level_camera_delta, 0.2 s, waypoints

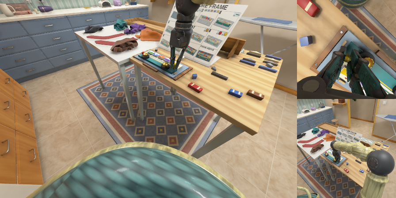R 139 256 479, 0 100 0, -92 0 40, 13. Base. Camera 1134, 0 74 67, 100 0 0

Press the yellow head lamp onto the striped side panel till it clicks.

R500503500500500500487 B500500500
